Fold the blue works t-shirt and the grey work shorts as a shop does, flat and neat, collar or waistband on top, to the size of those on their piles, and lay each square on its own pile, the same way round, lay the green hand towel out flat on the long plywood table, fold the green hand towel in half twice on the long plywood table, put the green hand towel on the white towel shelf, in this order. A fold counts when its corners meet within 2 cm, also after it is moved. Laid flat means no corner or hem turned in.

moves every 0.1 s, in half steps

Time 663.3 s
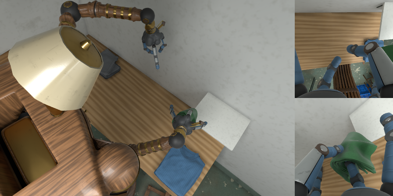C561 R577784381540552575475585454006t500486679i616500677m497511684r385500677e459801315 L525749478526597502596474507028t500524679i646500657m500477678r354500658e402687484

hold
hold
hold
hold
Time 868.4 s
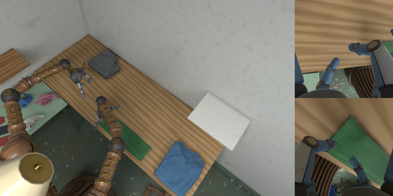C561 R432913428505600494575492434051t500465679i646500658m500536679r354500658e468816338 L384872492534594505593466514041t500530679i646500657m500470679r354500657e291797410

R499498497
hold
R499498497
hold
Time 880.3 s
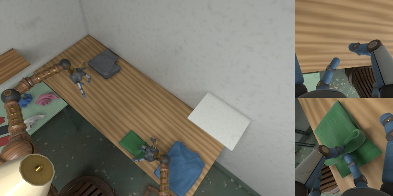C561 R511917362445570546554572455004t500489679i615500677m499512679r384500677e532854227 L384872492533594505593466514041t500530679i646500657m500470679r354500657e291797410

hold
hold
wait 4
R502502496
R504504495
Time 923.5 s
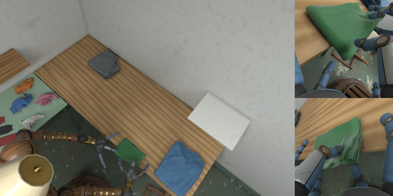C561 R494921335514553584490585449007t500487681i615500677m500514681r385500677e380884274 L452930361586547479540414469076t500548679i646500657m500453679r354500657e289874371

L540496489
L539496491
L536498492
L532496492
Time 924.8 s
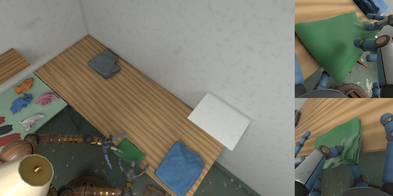C561 R494921335514552584490585449007t500487681i615500677m500514681r385500677e380884274 L464926359586547479540414469070t500545679i646500657m500455679r354500657e300883366

Lt500495500m500506500
L500496500t500495500m500506500
Lt500495500m500506500
L498496499t500495500m500506500
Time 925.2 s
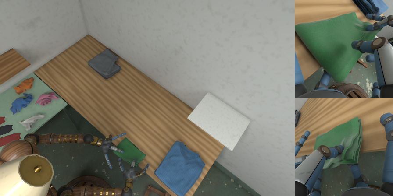C561 R494921335514552584490585449007t500487681i615500677m500514681r385500677e380884274 L464925359586547479540414469057t500539679i646500657m500462679r354500657e300883366

L498496499t500495500m500506500
L498496499t500495500m500506500
Lt500495500m500506500
L500498500t500495500m500506500
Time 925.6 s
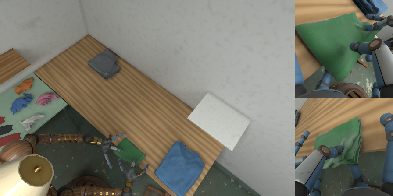C561 R493921335514552584490585449007t500487681i615500677m500514681r385500677e380884274 L463925360586547479540414469044t500532679i646500657m500469680r354500657e299883367

L499498502t500495500m500507499
Lt500495500m500507499
L498498499t500495500m500506500
L498498499t500495500m500505500
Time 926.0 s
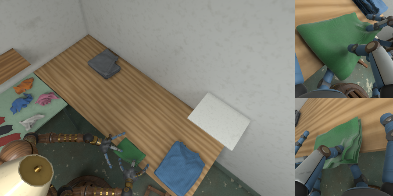C561 R494921335514552584490585449007t500487681i615500677m500514681r385500677e380884274 L463925360586547479540414469030t500526679i646500657m500477679r354500657e299882367

Lt500495500m500506500
L500498500t500495500m500506500
L499498502t500495500m500506500
Lt500494500m500506500
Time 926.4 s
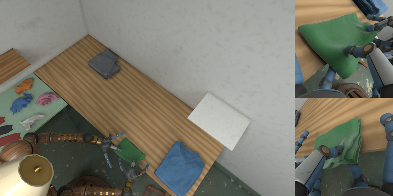C561 R494921335514552584490585449007t500487681i615500677m500514681r385500677e380884274 L463924361586547479540414469017t500520679i646500657m500483680r354500657e299882368

L499500502t500494500m500507499
Lt500494499m500507499
L497498501t500493499m500507499
L497498501t500493499m500508499
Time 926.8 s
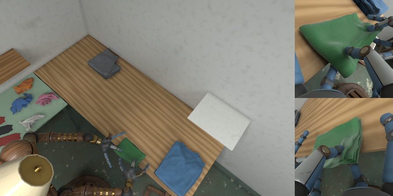C561 R494921335514552584490585449007t500487681i615500677m500514681r385500677e380884274 L462925362586547479540414469010t500516681i646500657m500487681r354500657e299881368

L499500502t500496498m500505497
L499500502t500489494i497500503m500515492r502500502
Lt500483491i492500506m500523487r505500504
Lt500480489m500527483r508500506
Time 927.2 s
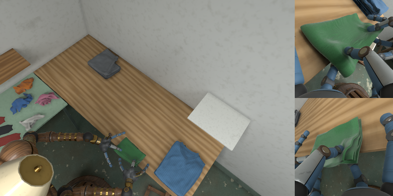C561 R493921335514552584490585449007t500487681i615500677m500514681r385500677e380884274 L462925362586547479540414469007t500515681i640500662m500489681r358500660e299881369

Li492500506m500526484r508500506
Li492500506r508500506
Li492500505r508500505
Li492500505r508500505
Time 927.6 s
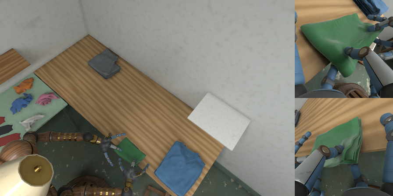C561 R493921335514552584490585449007t500487681i615500677m500514681r385500677e380884274 L462925362586547479540414469006t500514681i631500669m500489681r368500667e299881369

Li492500505r508500505
Li492500505r506500504
Li492500504r506500504
Li491500504r506500504
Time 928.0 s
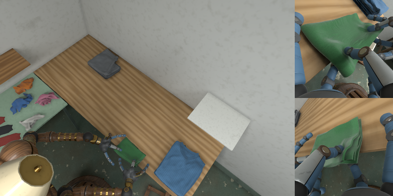C561 R493921335514552584490585449007t500487681i615500677m500514681r385500677e380884274 L462925362586547479540414469006t500514681i621500674m500489681r376500672e299881369

Li493500503r506500504
R502496496 L500494500r507500504
R503492499 L502488501499500502500r506500503
R504486500498498499500e508502506 L504480502498500504500i499500501
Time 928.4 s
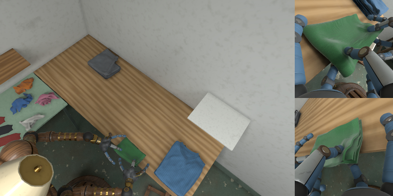C561 R494920336514553584490585448007t500487681i615500677m500514681r385500677e380884274 L463923363585548479541414470006t500514681i616500676m500489681r383500677e299881369

R506480501t500512493m500483491 L505470504498498504500
R509472504t500513492m500481489 L508460508497496507500
R512468507500498500500t500514491m500479488 L510454511496496509500e521508503
R515464511t500516491m500477487 L514452513496498509500e526506511
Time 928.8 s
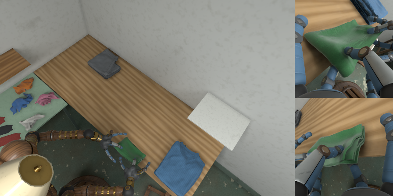C561 R496914338513554583491584447007t500487680i615500677m500513680r385500677e383886275 L465915365583552479546415473006t500514681i615500677m500489681r384500677e302882370

R516462514t500517490m500476485e523510508 L515454515496498509500
R518462514501500498500t500518489m500475484e522508510 L519454517496500509500
R519460517 L520456520495500511500
R522460519e532522488 L521458522495500511500
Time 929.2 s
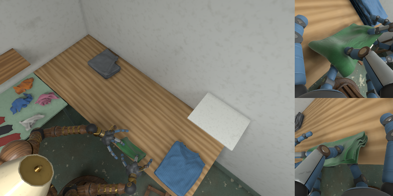C561 R500906342513554583491584447006t500487680i615500677m500513680r385500677e388888276 L469905370579558477553418477006t500514680i615500677m500489681r384500677e310881376

R522462519501502498500e536532472 L523460523494500508500
R519466517e533526480 L521466518494500508500
R516472514 L516472514497500507500
R512480507 L510482511
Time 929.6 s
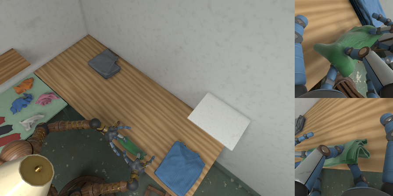C561 R503899346514554583492584447006t500487680i615500677m500513680r385500677e395893273 L473899374575561475558421479006t500514680i615500677m501488681r384500677e318877385

R505488502 L506490507499498502500
R502494501 L502494501
L499496497
R502498496
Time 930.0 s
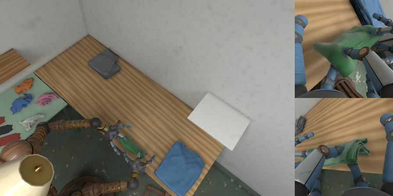C561 R504898347514553583492585447006t500487680i615500677m500513680r385500677e397894273 L473898375575562475559421480006t500514680i615500677m501488681r384500677e319876386

hold
hold
hold
hold
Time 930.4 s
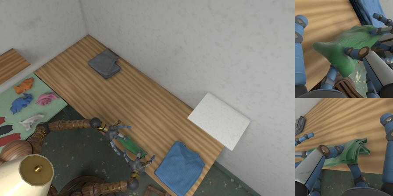C561 R504898347514553583492585447006t500487680i615500677m500513680r385500677e397894273 L473898375575562475558421480006t500514680i615500677m501488681r384500677e319876386

hold
hold
hold
hold
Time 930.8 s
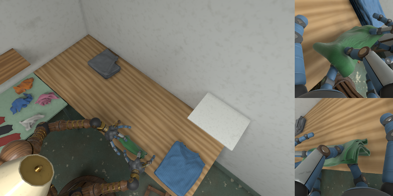C561 R504898347514553583492585447006t500487680i615500677m500513680r385500677e397894273 L473898375575562475558421480006t500514680i615500677m501488681r384500677e319876386

hold
hold
hold
R500494496e498492504 L499492497
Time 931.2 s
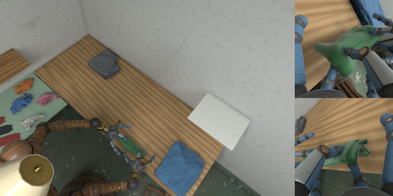C561 R504898347514553583492585447006t500487680i615500677m500513680r385500677e397894273 L473898375575562475558421480006t500514680i615500677m501488681r384500677e319876386

R500488496e498486504 L499486497e502488501
R502480496e500482500 L499480497e502482501
R502474496e501476498 L499476497e502476501
R502470496e500470500 L499468497e502470501
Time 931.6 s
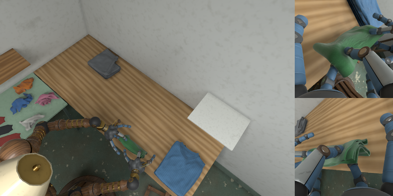C561 R504893347514553583492585447006t500487680i615500677m500513680r385500677e397889273 L473893375575562475558421480006t500514680i615500677m501488681r384500677e319872386

R500464496e500464500 L499462497e502464501
R500458496e500460500 L499458497e501458503
R500452496e503460499 L499452497e503456503
R502446496e505462498 L499446497e504454506
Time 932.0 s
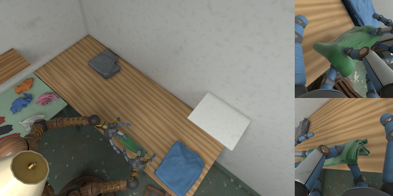C561 R504883347514553583492585447006t500487680i615500677m500513680r385500677e397881273 L473883375575562475558421480006t500514680i615500677m501488681r384500677e319864386

R502450496e504460500 L501450498e502454505
R502456496e502458501 L500456500e501456503
R499456497e501460498 L498456499e502458501
R499456497e501460498 L499456497e502458501
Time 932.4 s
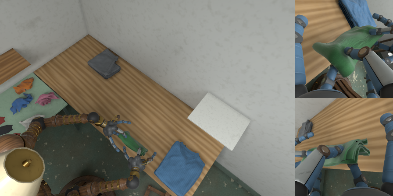C561 R504873347514553583492585447006t500487680i615500677m500513680r385500677e397872273 L473873375575562475558421480006t500514680i615500677m501488681r384500677e319854387

R500458496e500458500 L499458497e502458501
R502458496e500458500 L499458497e500458500
R502456496t500516491i500500501m500478487e502458501 L499456497e500458500
R500454496m500477486e502458501 L499456497e501456503
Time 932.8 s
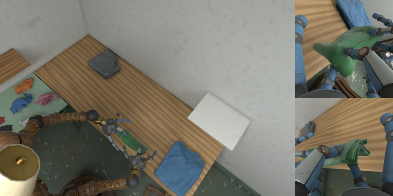C561 R504864347514553583492585447006t500487680i616500677m500513680r385500677e397862273 L473864375575562475558421480006t500514680i615500677m501488681r384500677e319844386

R500454496t500517490m500476485e500460500 L499454497e501456503
R500458496t500518489i499500500m500475484e500460500 L499458497e501458503
R502460496e500460500 L499460497e502460501
R502458496e503460499 L499458497e502458501
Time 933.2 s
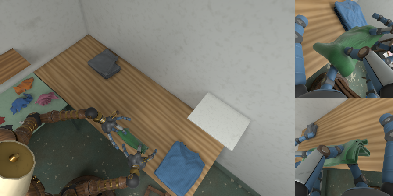C561 R504854347514553583492585447006t500487680i615500677m500513680r385500677e397853273 L473855375575562475558421480006t500514680i615500677m501488681r384500677e319835387

R502458496e501458498 L499456497e502458501
R500456496e500458500 L499454497e501456503
R500456496e500458500 L499456497e501458503
R500456496e502460501 L499456497e501458503
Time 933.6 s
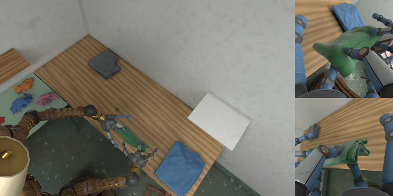C561 R504845347514553583492585447006t500487680i615500677m500513680r385500677e397843273 L473845375575562475558421480006t500514680i615500677m501488681r384500677e319826387

R502458496e502460501 L499458497e501458503
R502456496e503460499 L499456497e501458503
R500458496e501460498 L499458497e502458501
R500456496e500460500 L499456497e502458501
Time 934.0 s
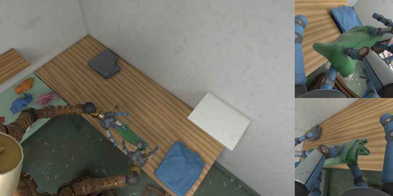C561 R504836347514553583492585447006t500487680i615500677m500513680r385500677e397834273 L473836375575562475558421480006t500514680i615500677m501488681r384500677e319816387

R500458496e500460500 L499458497e502458501
R502458496e502460501 L499458497e501458503
R502456496e502460501 L499456497e501458503
R500456496e503460499 L499456497e501458503
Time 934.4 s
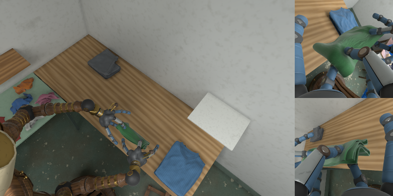C561 R504826347514553583492585447006t500487680i615500677m500513680r385500677e397825273 L473826375575562475558421480006t500514680i615500677m501488681r384500677e319807387

R500458496e501460498 L500456496e502458501
R501460494e500458500 L500458496e502458501
R501458494e502458501 L499456497e502458501
R502456496t500516491m500478487e502460501 L499456497e501458503
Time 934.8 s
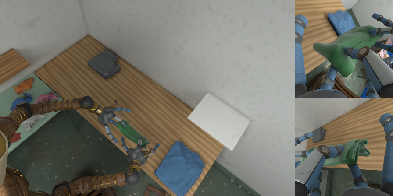C561 R504817347514553583492585447006t500487680i615500677m500513680r385500677e397815273 L473817375575562475558421480006t500514680i615500677m501488681r384500677e319798386

R502456496t500515492m500480488e502460501 L499458497e501458503
R500458496m500479488e502460501 L499458497e501458503
R500458496t500517490m500477486e501460498 L499458497e501458503
R500456496t500518489m500475484e503460499 L500456496e501458503
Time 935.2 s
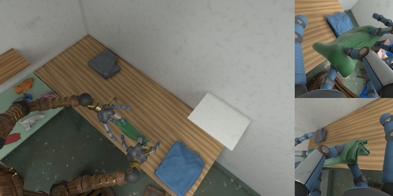C561 R504808347514553583492585447006t500487680i615500677m500513680r385500677e397806273 L473808375575562475558421480006t500514680i615500677m501488681r384500677e319788387

R502458496e502460501 L500456496e502458501
R502462496e500458500 L499460497e502460501
R500468496t500515491m500479487r500500501e497456501 L499468497e501462498
R501474494t500512494m500484491e497464501 L499474497e501468498
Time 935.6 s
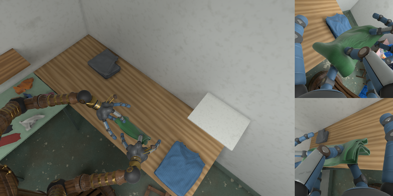C561 R504800347514553583492585447006t500487680i615500677m500513680r384500677e396796273 L473800375575562475558421480006t500514680i615500677m501488681r384500677e319780386

R501480494t500513493m500482490e500478500 L499480497e502478501
R502486496t500515492m500479488r501500500e502492501 L500486496e503488503
Rt500517490m500477486e502498501 Le503496503
Rt500518489m500475484 L499494497
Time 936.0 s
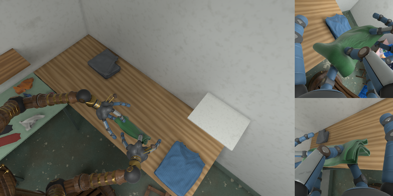C561 R504798347514553583492585447006t500487680i615500677m500513680r385500677e396793273 L473799375575562475558421480006t500514680i615500677m501488681r384500677e319777386

hold
hold
hold
hold
hold
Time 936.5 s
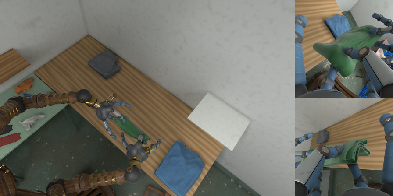C561 R504798347514553583492585447006t500487680i615500677m500513680r385500677e397793273 L473798375575562475558421480006t500514680i615500677m501488681r384500677e319777386

B501500499
B505501496
B512502492
R503500497500502500500 B519504488
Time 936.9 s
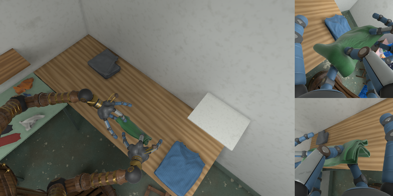C561 R507798347516553583491585448006t500487680i615500677m500513680r385500677e398793275 L476798375574561474558421479006t500514680i615500677m501488681r384500677e322777389

B525505483
R504502502 B530505479
B535506476
B540507473
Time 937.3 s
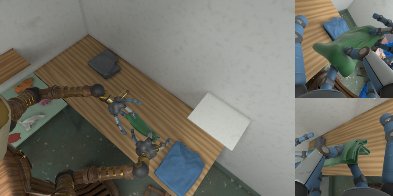C561 R521798351522553582487585448006t500487680i615500677m500513680r385500677e406793285 L493798382572562469556421475006t500514680i615500677m500488681r384500677e338776403

B543507470
B546508469
B548508467
B549508466
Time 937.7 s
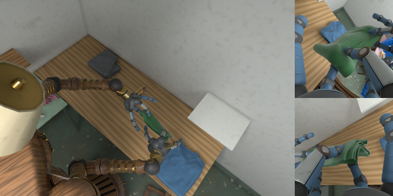C561 R541798354530553579482585450006t500487680i615500677m500513680r385500677e419793299 L516798387569562462554421470006t500514680i615500677m500488681r384500677e363777424

B549508466
B548508467
B547508468
B544508469
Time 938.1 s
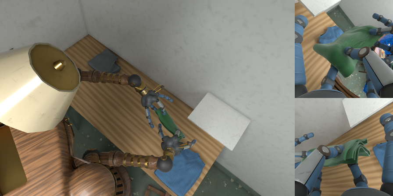C561 R562798355538553576477585452006t500487680i615500677m501513680r385500677e435793313 L541798390564562455550421465006t500514680i615500677m500488681r384500677e392777443

B541507471
B537506475
B532505478
B527505481
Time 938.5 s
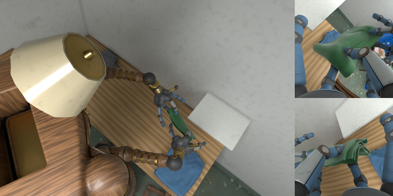C561 R578798354543553573473585454006t500487680i615500677m501513680r385500677e449793323 L559798391561562450548421461006t500514680i615500677m500488681r384500677e416777455

B521504485
B515503490
B508502495
hold
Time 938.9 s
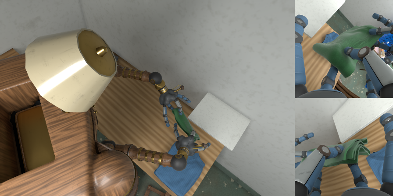C561 R583798354545553572472585455006t500487680i615500677m501513680r385500677e455793326 L566798391559562448547421460006t500514680i615500677m500488681r384500677e426777460

hold
hold
hold
hold
